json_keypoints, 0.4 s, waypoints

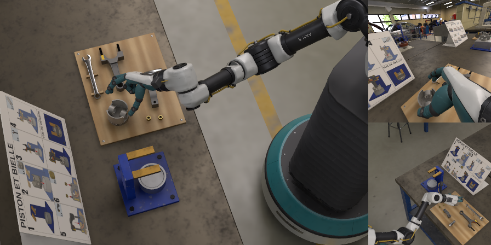R 615 -571 99, 70 -11 -71, -7 -99 9, 82, tips 15 -2 124, 24 95 125, 6 96 125, -10 40 66, -21 39 59. Base. Camera 1172 132 1751, -34 -28 -90, -67 74 3
{"arm": {"points": [531.8, -558.1, 183.8, 618.9, -520.5, 94.3, 612.1, -622.0, 103.2], "thumb": [15.1, -1.6, 124.5], "index": [23.8, 95.4, 125.5], "middle": [6.0, 95.8, 125.4], "ring": [-9.8, 40.3, 66.2], "little": [-20.9, 38.7, 59.3]}, "base": [0.0, 0.0, 0.000]}

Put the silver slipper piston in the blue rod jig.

{"arm": {"points": [540.4, -522.9, 173.8, 643.3, -527.0, 93.7, 589.0, -613.9, 93.9], "thumb": [15.1, -1.4, 124.4], "middle": [6.0, 95.7, 125.3], "ring": [-9.9, 40.4, 66.0], "little": [-20.7, 38.7, 59.3]}, "base": [0.2, 0.0, 0.001]}
